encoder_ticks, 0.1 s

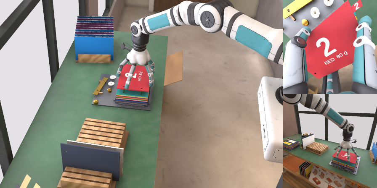R joints 36 77 47 1 55 138, 641 -417 100, 1 0 -100, -100 -10 -1, 153, tips 0 -87 147, 105 -34 136, 49 67 147, -49 67 147, -112 -36 130. Torso joints 841. Base. Camera 414 965 1076, 11 -78 -61, -98 -19 6
2457,2929,2578,2057,2678,3620,153,0,-87,147,105,-34,136,49,67,147,-49,67,147,-112,-36,130,841,0,0,2048

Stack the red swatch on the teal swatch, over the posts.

2457,2936,2571,2057,2676,3620,138,0,-68,151,110,-35,132,42,53,150,-43,52,150,-112,-36,130,841,0,0,2048
